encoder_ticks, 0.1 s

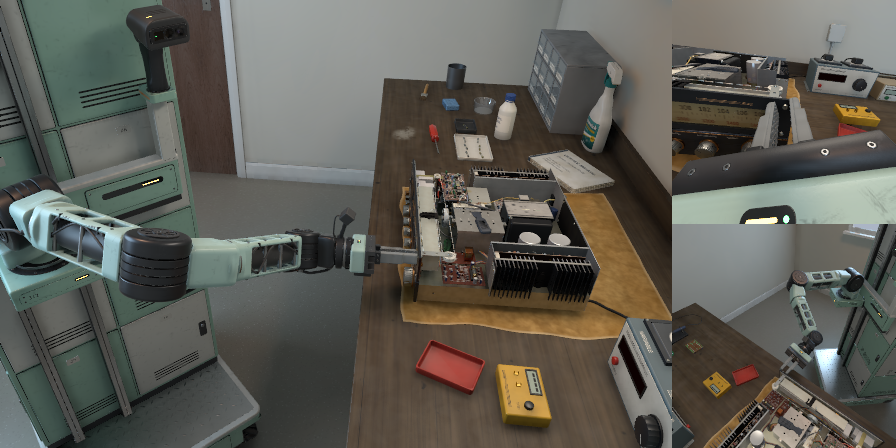R joints -11 80 65 98 -7 -62 100, 696 457 923, 69 72 -1, 68 -65 34, 16. Torso joints 594. Camera 1265 -207 1603, -63 52 -57, 63 78 2
1918,2955,2790,3157,1972,1345,3181,16,594

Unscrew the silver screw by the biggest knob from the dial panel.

1957,3070,2914,3155,1937,1365,3378,16,594
